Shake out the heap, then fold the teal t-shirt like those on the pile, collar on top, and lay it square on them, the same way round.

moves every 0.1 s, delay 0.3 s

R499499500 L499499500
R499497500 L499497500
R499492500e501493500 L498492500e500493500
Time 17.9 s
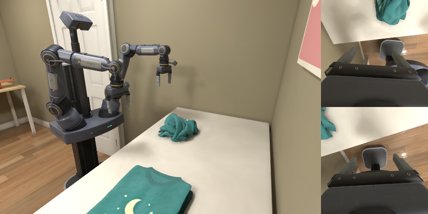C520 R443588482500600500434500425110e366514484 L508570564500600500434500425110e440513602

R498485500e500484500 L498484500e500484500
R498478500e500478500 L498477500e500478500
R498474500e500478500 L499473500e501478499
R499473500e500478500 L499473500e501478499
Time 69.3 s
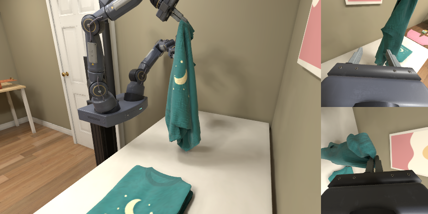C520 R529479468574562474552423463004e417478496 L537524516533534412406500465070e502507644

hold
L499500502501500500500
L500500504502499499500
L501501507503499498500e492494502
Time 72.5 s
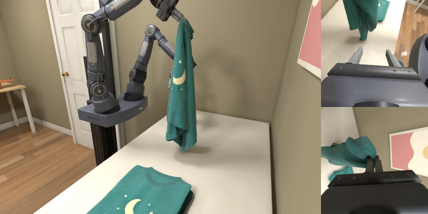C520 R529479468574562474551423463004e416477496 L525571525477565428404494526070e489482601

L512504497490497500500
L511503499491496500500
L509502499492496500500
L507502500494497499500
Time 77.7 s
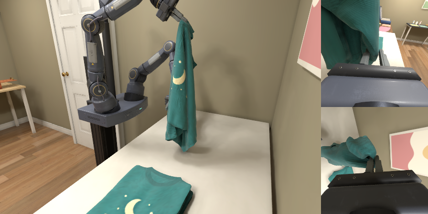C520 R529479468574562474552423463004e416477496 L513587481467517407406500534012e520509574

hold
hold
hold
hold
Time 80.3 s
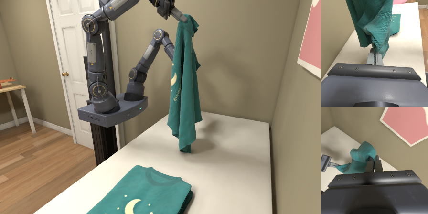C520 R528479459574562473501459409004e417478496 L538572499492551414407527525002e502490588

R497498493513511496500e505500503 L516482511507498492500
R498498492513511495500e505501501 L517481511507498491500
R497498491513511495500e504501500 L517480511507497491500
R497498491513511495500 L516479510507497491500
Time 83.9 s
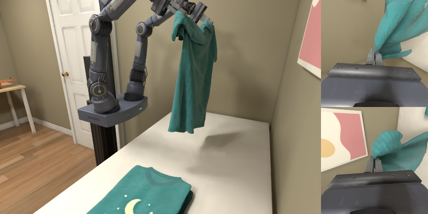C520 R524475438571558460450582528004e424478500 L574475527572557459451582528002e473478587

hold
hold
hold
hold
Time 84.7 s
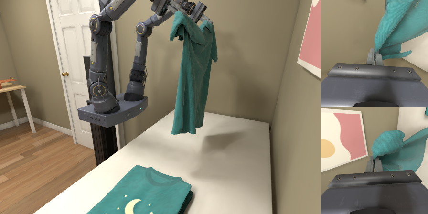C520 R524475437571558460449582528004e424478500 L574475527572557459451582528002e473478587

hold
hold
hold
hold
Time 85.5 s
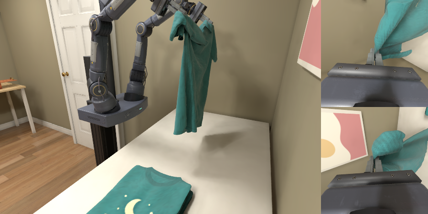C520 R524475437571558460449582528004e424478500 L574475527572557459451582528002e473478587

hold
hold
hold
hold
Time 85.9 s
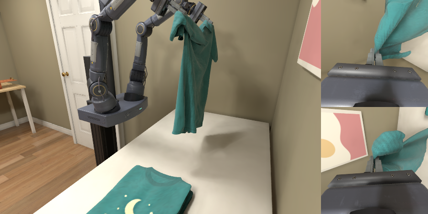C520 R524475437571558460449582528004e424478500 L574475527572557459451582528002e473478587

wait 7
L499499501
hold
R499505502501500500500 L498499500
R498519503504499500500 L495497498
R497531504507497500500 L493496496
R496535504509496500500 L492495495
R496535505509496501500 L492496494
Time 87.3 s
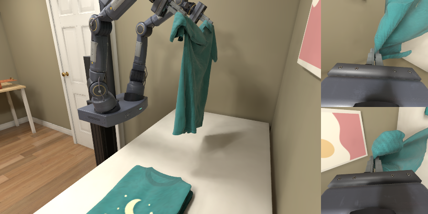C520 R524477438571558461449581528004e424478500 L574475526572557459451582528002e473478587

R497534506508497501500 L492496495
R497534507508497500500 L492495495500500500500
R497534507509497500500e494500495 L492495496
R497533506509496500500e497500495 L492495495
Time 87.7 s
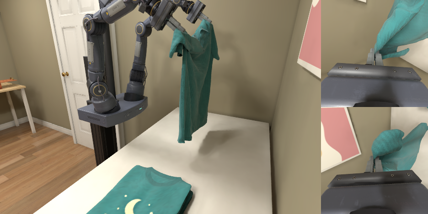C520 R523494439573563473447577536004e417477497 L571474524572557459451582528002e472478586

R497533507509496501500 L492495495
R497532507508497501500 L492495495
R497531507508497500500 L492496495500500500500
R498530509509496500500 L492496496
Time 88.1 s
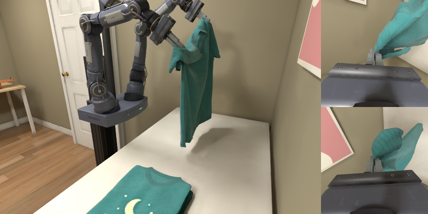C520 R523507442574566484445572542004e415477495 L569472522572557460451582528002e471478585

R499530511511495500500 L492496496
R500532515513494500500 L492495496
R502532519513494500500 L493495495
R504531523513494500500 L494496496500500500500
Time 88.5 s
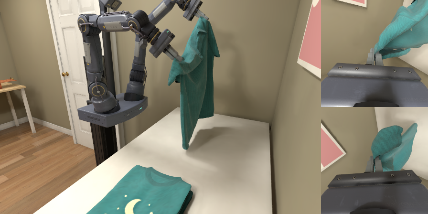C520 R522520445574567496442566548004e414478492 L566471519571557460450582529002e470478584

R506531527513494500500 L496497499
R507531529514494500500
R507529530513494500500 L499499501
R508529531513494500500
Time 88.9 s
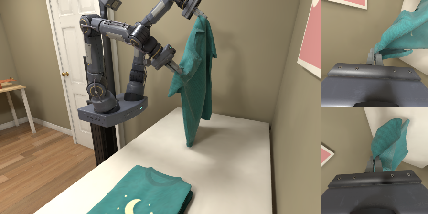C520 R524536454574565518437555555004e419479488 L563469517571558460450582529002e470478582

R508528531513494499500
R508526529513494499500
R507524529514494500500
R506522527514494500500
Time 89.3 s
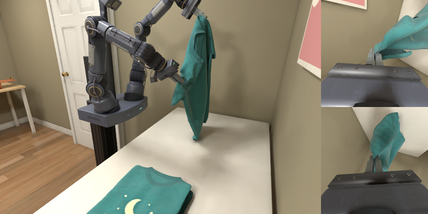C520 R528549467572560536433545559004e426482485 L563469517571558460450582529002e470478582

R505519524513495500500e525512494
R505517520512495500500
R504515517510495500500
R503512514508496500500
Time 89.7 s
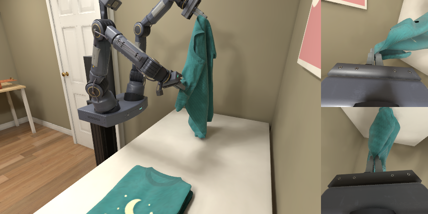C520 R531557476569552551429535561004e433485482 L563469517571558460450582529002e470478582

R502511512507497500500
R501508510506497500500
hold
hold
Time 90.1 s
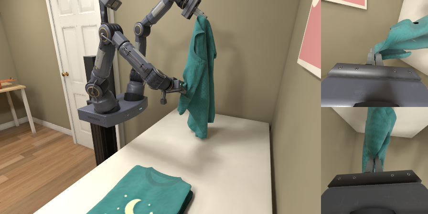C520 R533564484565543563424525560004e443490479 L563469517571558460450582529002e470478582

hold
hold
hold
hold
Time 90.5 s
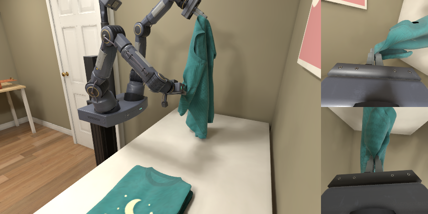C520 R533565485564541565423524560004e444491478 L563469517571558460450582529002e470478582

hold
hold
hold
hold
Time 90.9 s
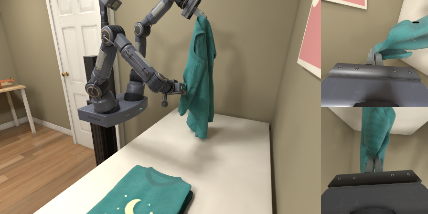C520 R533565485564541565423524560004e444491478 L563469517571558460450582529002e470478582

hold
hold
hold
hold
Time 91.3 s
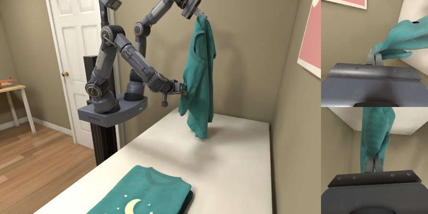C520 R533565485564541565423524560004e444491478 L563469517571558460450582529002e470478582

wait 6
R499500501500500500540
R499500501501500500540
R496500498502499500540
R493500493504499500540
R488500486505498500540
R484499481505498500539
R480499476505498500500
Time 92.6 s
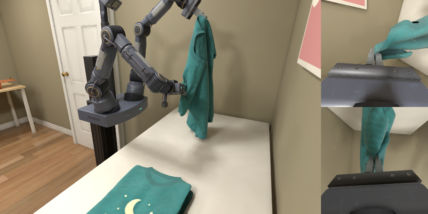C520 R533566484563540567423522560014e444492477 L563469517571558460450582529002e470478582

R479499475505498500500
R480500475505497500500
R482499479504497499500
R486499484505498500500
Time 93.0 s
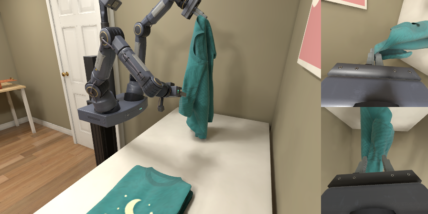C520 R526566475561534571421518559050e443495471 L563469517571558460450582529002e470478582

R490499490505498500500
R495499496
R498499499
hold
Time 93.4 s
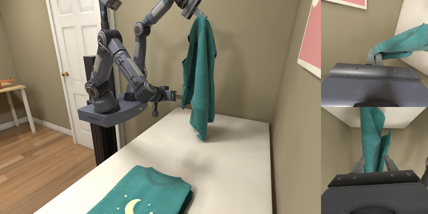C520 R520566468559530575420515558060e443497467 L563469517571558460450582529002e470478582

hold
hold
hold
hold
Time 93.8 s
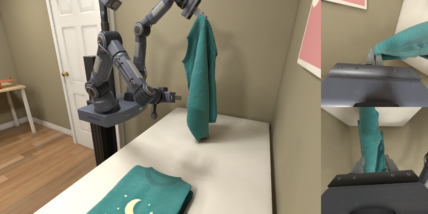C520 R518566466558528576419513557060e443498465 L563469517571558460450582529002e470478582

hold
hold
hold
hold
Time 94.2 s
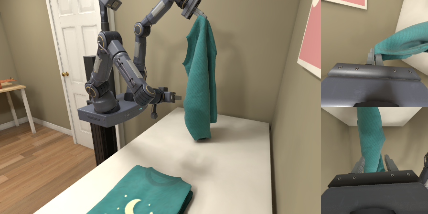C520 R519566466558528576419513557060e443498465 L563469517571558460450582529002e470478582

R500499502
hold
hold
hold
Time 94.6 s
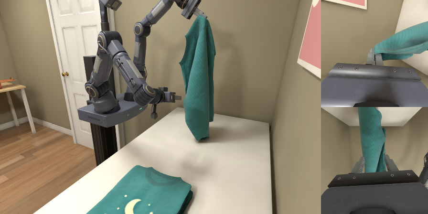C520 R519566466558528576419513557060e443498465 L563469517571558460450582529002e470478582

hold
hold
hold
hold
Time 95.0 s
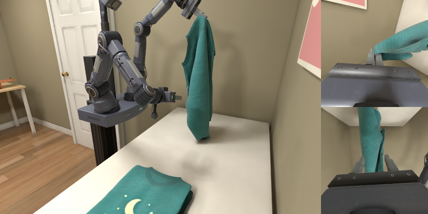C520 R519566466558528576419513557060e443498465 L563469517571558460450582529002e470478582

hold
hold
hold
hold
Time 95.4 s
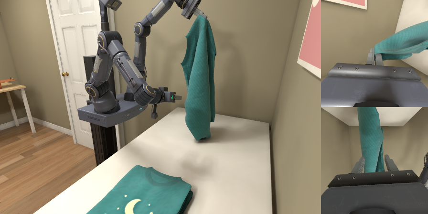C520 R519566466558528576419513557060e443498465 L563469517571558460450582529002e470478582

hold
hold
hold
hold
